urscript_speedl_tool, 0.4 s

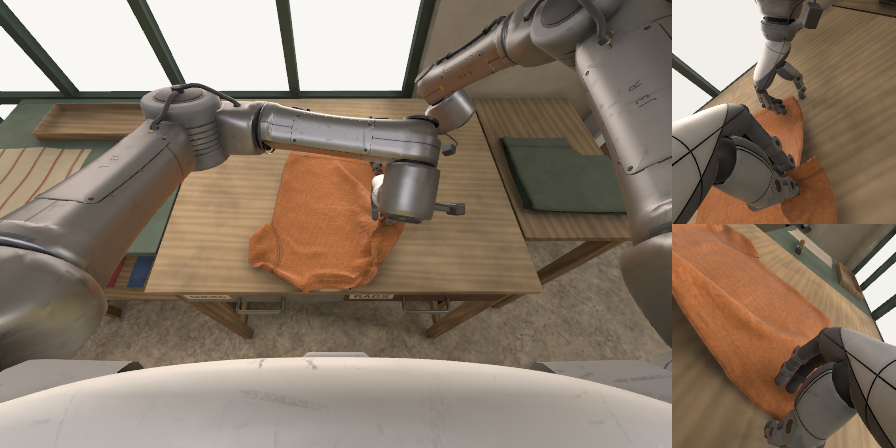R 153 624 543, 0 100 0, -100 0 7, 40, tips 14 23 134, 25 79 136, 7 79 136, -12 79 132. L 115 538 339, 0 100 -6, 3 -6 -100, 0, tips 17 -40 135, 25 -54 136, 8 -55 137, -12 -51 132. Base. Head 0 59. Camera 1445, 0 86 51, 100 0 0

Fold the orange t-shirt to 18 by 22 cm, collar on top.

speedl(in_tool([0.002, -0.001, 0.005, 0.00, 0.00, 0.00]), a=5) # right
rq_move(156) # right
set_thumb([0.000, 0.000, 0.000]) # right
set_index([0.000, 0.000, 0.000]) # right
set_middle([0.000, 0.000, 0.000]) # right
set_ring([0.000, 0.000, 0.000]) # right
speedl(in_tool([0.000, 0.000, 0.000, 0.00, 0.00, 0.00]), a=5) # left
rq_move(255) # left
set_thumb([0.000, 0.000, 0.000]) # left
set_index([0.000, 0.000, 0.000]) # left
set_middle([0.000, 0.000, 0.000]) # left
set_ring([0.000, 0.000, 0.000]) # left
set_base([0.000, 0.000, 0.000])
set_head([0.00, 0.00])
